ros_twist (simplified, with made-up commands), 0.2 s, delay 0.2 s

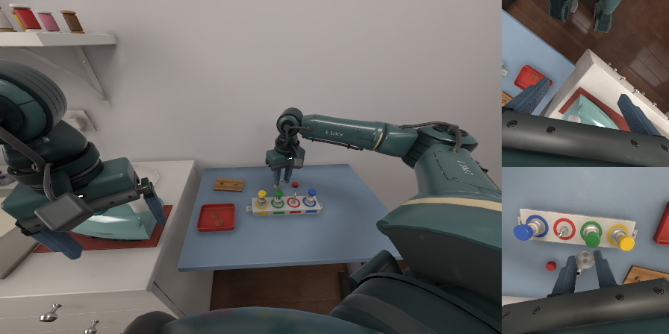R 429 -336 117, 0 -1 -100, 11 99 -1, 28. L 343 75 247, 0 0 -100, 0 100 0, 110. Base. Camera 106 -41 499, 70 -38 -61, -48 -88 0

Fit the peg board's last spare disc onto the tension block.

right_twist: {linear: {x: -0.047, y: -0.039, z: -0.061}, angular: {x: 0.00, y: 0.00, z: 0.00}}
right_gripper: {position: 0.018}
left_twist: {linear: {x: 0.000, y: 0.000, z: 0.000}, angular: {x: 0.00, y: 0.00, z: 0.00}}
left_gripper: {position: 0.110}
cmd_vel: {linear: {x: 0.000, y: 0.000}, angular: {z: 0.00}}
